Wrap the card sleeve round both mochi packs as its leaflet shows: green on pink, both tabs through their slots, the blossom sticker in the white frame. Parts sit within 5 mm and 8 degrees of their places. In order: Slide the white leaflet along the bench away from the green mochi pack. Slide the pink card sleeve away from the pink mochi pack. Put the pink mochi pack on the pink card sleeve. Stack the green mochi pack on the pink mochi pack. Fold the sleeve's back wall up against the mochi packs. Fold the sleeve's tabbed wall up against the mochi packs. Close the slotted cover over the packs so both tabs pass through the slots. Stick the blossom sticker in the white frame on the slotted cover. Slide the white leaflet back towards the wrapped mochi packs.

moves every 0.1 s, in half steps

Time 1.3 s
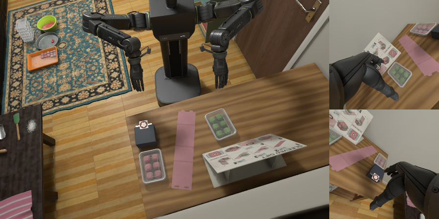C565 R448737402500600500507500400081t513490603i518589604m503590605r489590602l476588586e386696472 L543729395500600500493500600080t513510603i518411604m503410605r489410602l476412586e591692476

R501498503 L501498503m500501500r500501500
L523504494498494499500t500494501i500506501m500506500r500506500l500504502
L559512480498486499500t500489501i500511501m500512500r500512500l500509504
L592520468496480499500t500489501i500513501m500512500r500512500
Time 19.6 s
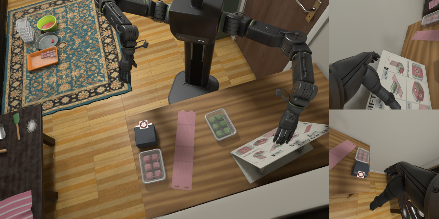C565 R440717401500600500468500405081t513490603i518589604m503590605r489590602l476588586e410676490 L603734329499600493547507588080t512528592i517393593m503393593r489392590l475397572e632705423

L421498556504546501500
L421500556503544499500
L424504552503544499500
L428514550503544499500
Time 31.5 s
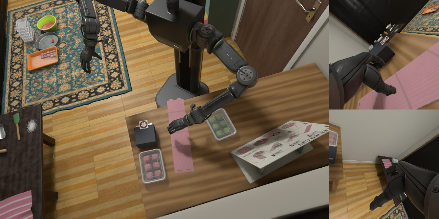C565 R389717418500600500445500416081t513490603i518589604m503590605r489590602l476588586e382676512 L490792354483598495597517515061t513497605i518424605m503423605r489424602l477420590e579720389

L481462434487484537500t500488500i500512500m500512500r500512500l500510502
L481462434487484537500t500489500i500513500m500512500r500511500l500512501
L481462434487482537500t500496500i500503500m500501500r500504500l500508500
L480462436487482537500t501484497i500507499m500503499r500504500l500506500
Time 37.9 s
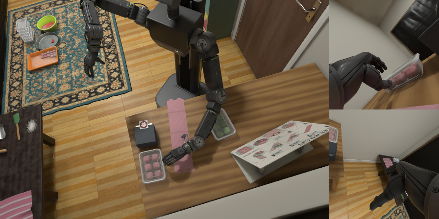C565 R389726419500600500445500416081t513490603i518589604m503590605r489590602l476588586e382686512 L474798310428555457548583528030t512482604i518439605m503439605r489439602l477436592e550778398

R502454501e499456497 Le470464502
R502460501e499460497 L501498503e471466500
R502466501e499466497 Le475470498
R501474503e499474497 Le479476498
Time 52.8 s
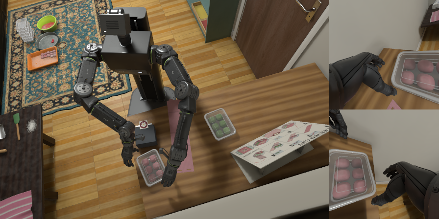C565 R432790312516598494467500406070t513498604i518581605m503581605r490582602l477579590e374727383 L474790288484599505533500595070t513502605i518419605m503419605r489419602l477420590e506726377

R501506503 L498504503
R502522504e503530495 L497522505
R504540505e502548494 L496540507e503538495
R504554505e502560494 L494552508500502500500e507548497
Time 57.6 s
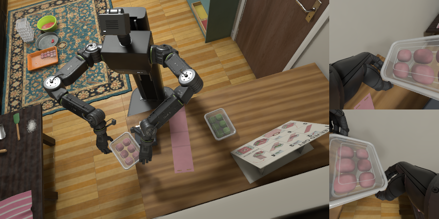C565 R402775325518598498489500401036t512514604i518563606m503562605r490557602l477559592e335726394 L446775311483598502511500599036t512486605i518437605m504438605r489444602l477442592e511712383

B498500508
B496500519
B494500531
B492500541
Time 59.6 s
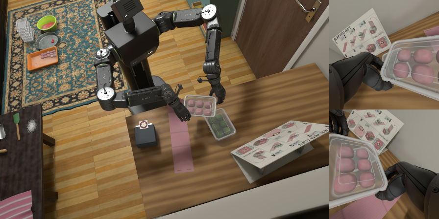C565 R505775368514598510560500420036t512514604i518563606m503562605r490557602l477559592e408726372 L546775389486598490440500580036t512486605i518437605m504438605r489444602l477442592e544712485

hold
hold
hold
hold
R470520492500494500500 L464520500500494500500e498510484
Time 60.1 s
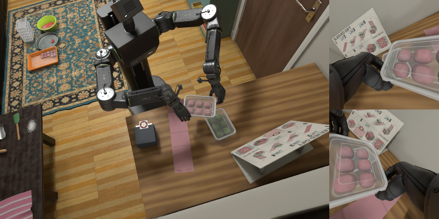C565 R504775368514598510560500420036t512514604i518563606m503562605r490557602l477559592e408726372 L546775388486598490440500580036t512486605i518437605m504438605r489444602l477442592e544712485

R440542479500488500500 L429540498500488500500e497520472
R419556470500482500500 L404556496500482500500
R415560469500482500500 L398556494498482499500
R416558470500482500500 L398558494500482500500
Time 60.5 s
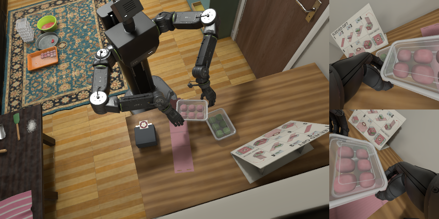C565 R492783363514598511567499426036t512514604i518563606m503562605r490557602l477559592e395731370 L532783388487599489433500574036t512486605i518437605m504438605r489444602l477442592e543715479

R418560471500482500500 L400558495500482500500
R418558471500480500500 L400558495500482500500e464522425
R422556472500482500500 L404556496500484500500e462522428
R446538483502488501500 L433538499500488500500
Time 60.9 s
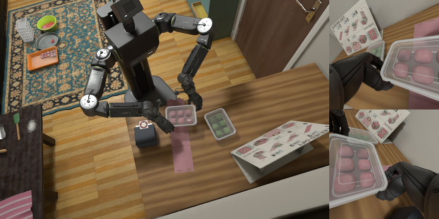C565 R478794358512598513575499434036t512514604i518563606m503562605r490557602l477559592e380737370 L514794386489599487425500566036t512487605i518437605m504438605r489444602l477442592e537719467

hold
hold
hold
L501498503
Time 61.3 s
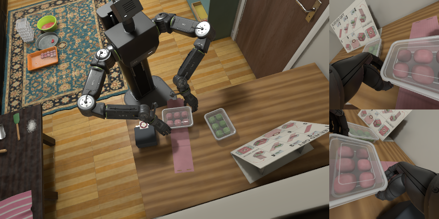C565 R475797357512598514577500436036t512514604i518563606m503562605r490557602l477559592e377738371 L510796386489599487423500564036t512486605i518437605m504438605r489444602l477442592e535720464

R499500502 L499500502
R502512501500498500500 L498512503
R505524503 L501524506500498500500
R505526503 L502528504
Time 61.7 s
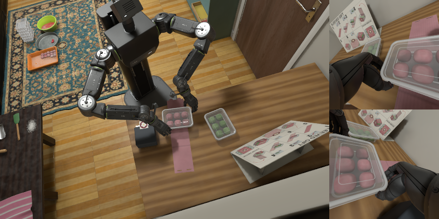C565 R475799357511598514577500436036t512514604i518563606m503562605r490557602l477559592e378739371 L510798386489599487423500564036t512486605i518437605m504438605r489444602l477442592e535721464

R503520502 L502522504
R501516503 L501516503
R501512503e508502498 L498512503
Re508498498 L498508503
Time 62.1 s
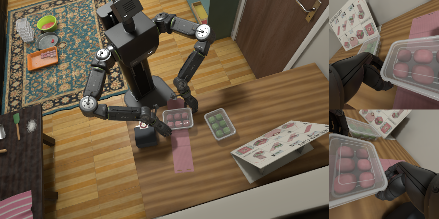C565 R475803357511598514577500437036t512514604i518563606m503562605r490557602l477559592e379740370 L511802386489599487423500563036t512486605i518437605m504438605r489444602l477442592e536724463

R501502503t501501500 Li500501500
Ri500500499
Rt500499500i500501500r500501500l500501500 Lt500501500i500499500r500499500l500499500
Rt500499500i500502500m500502500r500502500l500502500 Lt500502500m500498500r500498500l500498500
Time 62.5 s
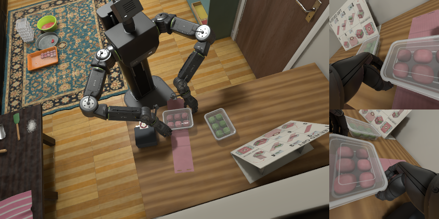C565 R475803357511598514577500437036t511514604i518563605m503562605r490557602l477559592e379740370 L510803387489599487423500563036t512487605i517437605m504438605r489443602l477442592e536724463

Rt500498500i500503500m500503500r500503500l500503500 Lt500503500i500498500m500497500r500497500l500497500
Rt501497500i500503500m500504500r500503500l500503500 Lt500503500i500497500m500496500r500497500l500497500
Rt501494500i500506500m500506500r500507500l500507500 Lt500505500i500494500m500494500r500493500l500493500
Rt502488500i500510500m500511500r500513500l500514500 Lt500509500i500488500m500489500r500485500l500483499
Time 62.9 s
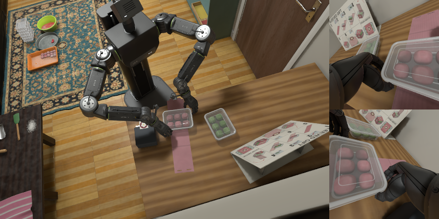C565 R475803357511598514577500437044t511510604i518567605m503566605r490561602l477563592e379740370 L510803387489599487423499563044t512490605i517433605m503434605r489439603l477437592e535724463

Rt502483499i500514500m500515500r500519500l500517498 Lt500513500i501482499m500485500r500479500l500481497
Rt501489500 Li500488500r500485500
Rt500496500r500510500l500507497 Li500495500r500491499
Ri500501500 Lt501501499i500501500
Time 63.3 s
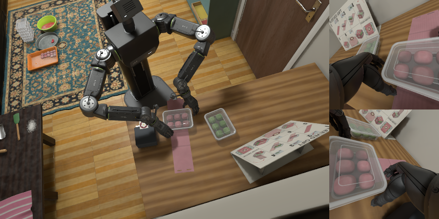C565 R475803357511598514577500437072t513496604i518581606m503580605r490580602l477579590e379740370 L510803387489599487423500563072t512503605i518417605m503420605r489420603l477419589e535724463

Rt500502500 Li500502500
hold
hold
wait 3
R501498503 L502500504
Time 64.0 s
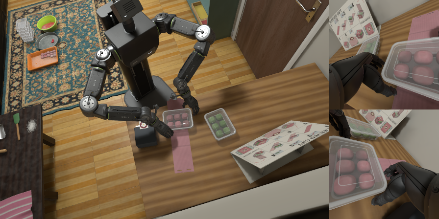C565 R475803357511598514577500437071t513498604i518581606m503581605r490582603l477579590e379740370 L510803387489599487423500563070t513502604i518419605m503419605r489419602l477419589e535724463

R504498505 L505500503
hold
hold
L501498503
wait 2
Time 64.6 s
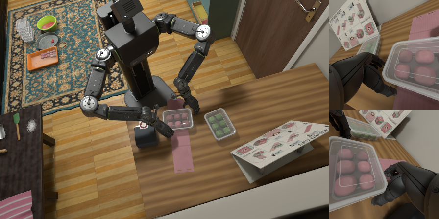C565 R476803357511598514577500437071t513498604i518581606m503581605r490582603l477579590e380740370 L511803387489599487423500563070t513502604i518419605m503419605r489419602l477419589e536725463

R493488496 L505490511
R487476487 L512478515
R490448476498498499500 L511450512498498499500e503468517
R499430466498494499500 L501430498498492499500e493458507
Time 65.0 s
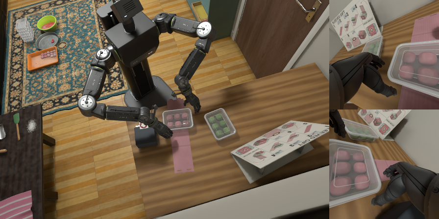C565 R474797354512598513578499437071t513498604i518581606m503581605r490582603l477579590e378738371 L513798388489599487422500563070t513502604i518419605m503419605r489419602l477419589e537722466

R520440441500488500500 L480438465500482500500e467466470
R539466418500482500500 L462464431500474500500e440494431
R552486398500476500500 L448484405500466500500e417514405
R558492389498476499500 L445492403500466500500e410528405
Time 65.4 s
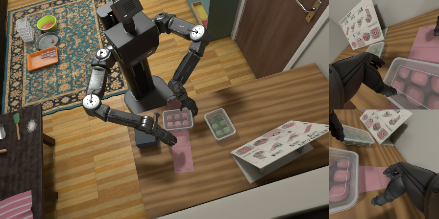C565 R481792339509598516585500447071t513498604i518581606m503581605r490582603l477579590e385736370 L506791376492599486413500549070t513502604i518419605m503419605r489419602l477419589e528719456

R558492389497476501500 L460496434500476500500e433522435
R554494399497478501500 L479496471
R538496436498484499500
R520500475
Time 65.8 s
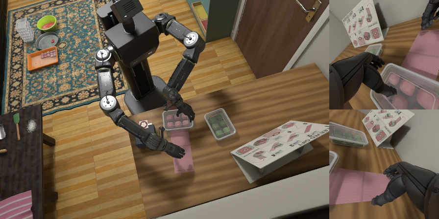C565 R490791322507598517591500458071t513498604i518581606m503581605r490582603l477579590e406742371 L503791369493599485409500542070t513502604i518419605m503419605r489419602l477419589e520721448

hold
hold
hold
B500501500
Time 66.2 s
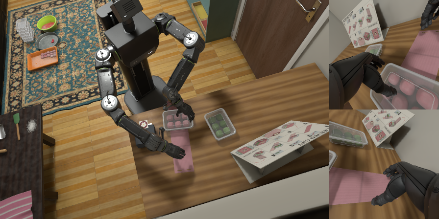C565 R490791322508598516591500458071t513498604i518581606m503581605r490582603l477579590e408742371 L502791369493599485409500542070t513502604i518419605m503419605r489419602l477419589e520721448

B503507500
B507517501
B512529501
B516541501
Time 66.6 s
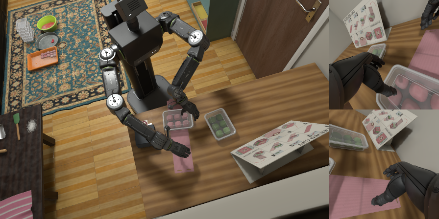C565 R499791324508598516591500458071t513498604i518581606m503581605r490582603l477579590e416742373 L512791372493599485409500542070t513502604i518419605m503419605r489419602l477419589e527721451

B519549501
B521555501
B522557501
B522557501
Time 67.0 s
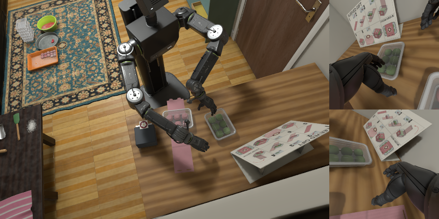C565 R525791332507598516591500459071t513498604i518581606m503581605r490582603l477579590e440742380 L538791379493599485409500542070t513502604i518419605m503419605r489419602l477419589e551721458

B521554501
B519548501
B516540501
B512529501
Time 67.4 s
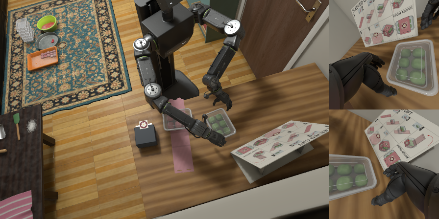C565 R547791338507598516591500459071t513498604i518581606m503581605r490582603l477579590e462742386 L559791385493599485409500541070t513502604i518419605m503419605r489419602l477419589e573721464

B507517500
hold
hold
L494498501
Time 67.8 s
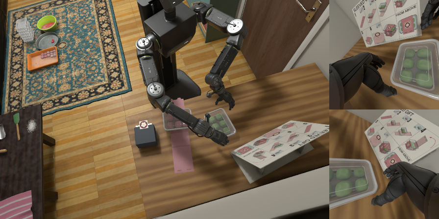C565 R548791338508598516591500459071t513498604i518581606m503581605r490582603l477579590e466742387 L560791386493599485409500542070t513502604i518419605m503419605r489419602l477419589e577721465

hold
hold
hold
hold
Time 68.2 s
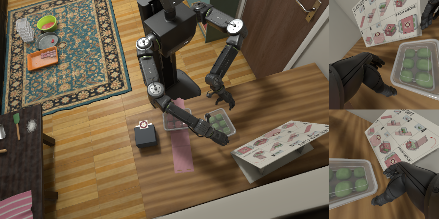C565 R549791338507598516591500459071t513498604i518581606m503581605r490582603l477579590e466742387 L561791386493599485409500541070t513502604i518419605m503419605r489419602l477419589e577721465

hold
R499516504 L499518502
R502536508 L500538500
R503550509 L500552500
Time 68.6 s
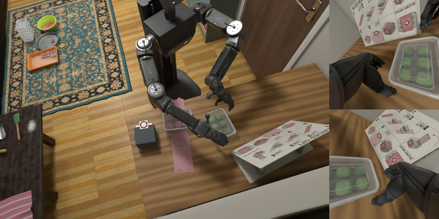C565 R549795339508598516591500459071t513498604i518581606m503581605r490582603l477579590e466744387 L561795385493599485409500541070t513502604i518419605m503419605r489419602l477419589e577723464

R502552508 L498552499
R502544508 L497542498
R501534510 L497532498
R502518508 L497518501
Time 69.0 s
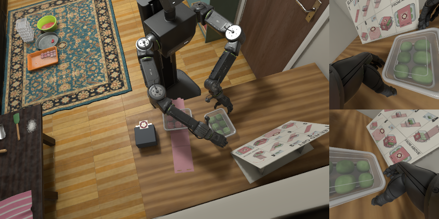C565 R549803340508598516591500459071t513498604i518581606m503581605r490582603l477579590e467748388 L560803385493599485409500541070t513502604i518419605m503419605r489419602l477419589e576729462

L499508502
hold
Rt500503500i500498500m500497500r500499500l500496501 Lt500495500i500503500m500503500r500503500l500502501
Rt500509500i500493500m500491500r500493500l500491502 Lt500489500i500509500m500508500r500509500l500507503
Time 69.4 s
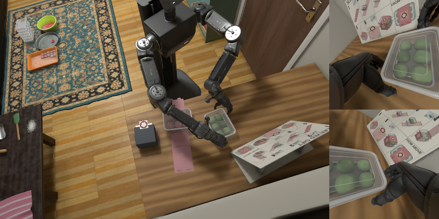C565 R549803340508598516591500459068t513499604i518580606m503579605r490581603l477576591e467749388 L560803385493599485409500541067t513500604i518421605m503420605r489420602l477420590e576730462

Rt500512500i500489500m500488500r500489500l500488501 Lt500486500i500512500m500512500r500513500l500511502
Rt500512500i500489500m500488500r500489500l499497500 Lt500488500i500512500m500512500r500512500l500511502
Rt500510500i500490500m500495500r500489499 Lt500495500i500505500m500507500r500505500l500505500
Rt500504500i500496500m500495500r500496499l500500499 Lt500501500i500498500m500505500r500505500l500504500
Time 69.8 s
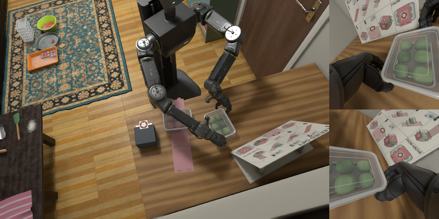C565 R549803340508598516591500459043t512512605i517568606m503568605r490567602l477570592e467749388 L560803385493599485409500541045t513489604i517431605m504433605r489432602l477431592e576730462

Rt500498500i500502500r500496500 Lt500497500i500501500m500500499r500504500l500504500
Rt501503500i500498500m500499500r500496500l500495500 Lt501491500i500505500m500501500
Rt501510499i500494499m500499500 Lt501485498i500509499m500501499
Rt501515498i500491499m500498499 Lt501486498m500502500
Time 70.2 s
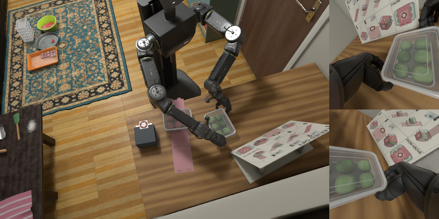C565 R549803340508598516591500459040t512514604i517568605m503565605r490563602l477565592e467749388 L560803385493599485409500541039t512485604i517432605m504434605r489436602l477435592e576730462

L501498503t502486498i500511499m500504500r500503500l500502500
Rt502513498i500489499m500495500r500496500l500496500 Lt502488498i500511499m500505500r500504500l500504500
Rt502510498i500488498m500496500 Li500511499r500504500
Rt502508499i500490499r500496500l500496500 Lt502492499i500508500m500503500r500504500l500504500
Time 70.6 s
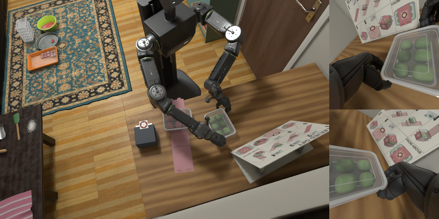C565 R549803339508598516591500459031t511519604i517566605m504561605r490560602l477561592e467749388 L560803385493599485409500541031t511481604i517435605m504439605r489440602l477438592e576730462

Rt502504500i500492500m500499500 Lt502495500i500506500m500501500
Rt502501500i501495500m500501500 Lt503498500i500504500m500499500
R500494507t502499501i501496500 L499494502t503499500i501503499
R500478507t503499500m500502500 L499478502t503499500m500498500e497486501
R501462510i500497500 L504462505t503499500i501502500e503476507
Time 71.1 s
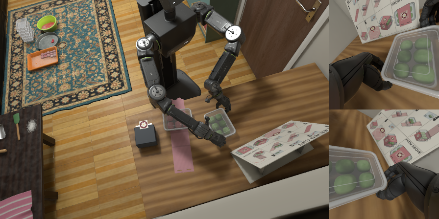C565 R549802339508598516591500459035t511516605i517565606m504561605r490558602l477560592e467748388 L560803385493599485409500541034t511484604i517436605m504438605r489442602l477440592e576729462

R508456527499508502500t503501500 L524456518497508501500i500501500e525468524
R515460549499520502500t502501500i500498500 L546462536499520502500
R526468573500530500500e474446492 L574468552500530500500t502498500
R532474589501536498500t502501500 L588474562500538500500t502499500
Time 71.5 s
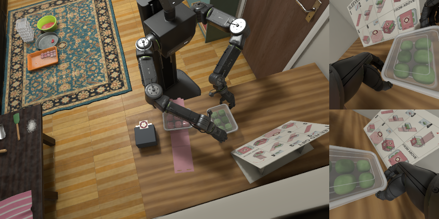C565 R551796346508599514586500449036t511515604i517565606m503562605r490558602l477560592e462741386 L567796390491599485414500550036t511485604i517436605m504438605r489442602l477440592e584723470

R534478600501540498500 L593478565500540500500
R534480603500540500500t502500500m500501501 L593478565500542500500
R536478604500540500500 L592478564500542500500e562490605
R536478604500542500500 L593478563500542500500e552494602
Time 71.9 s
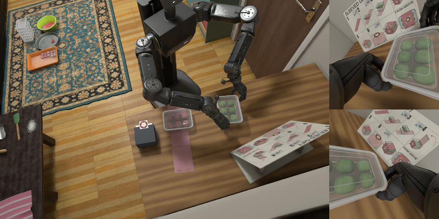C565 R558792363512599512571500430037t511514604i517565606m503563605r490558602l477560592e463731386 L584792401488599488429500570036t511486604i517436605m504438605r489442602l477440592e598720489

R539478606500542500500e554468517 L590478560500542500500e546506601
R541478607500542500500e565470522 L589478558499542502500e541520597
R543478608500540500500e578474528 L587478556500542500500
R543478611500540500500e583480534 L586478555500542500500
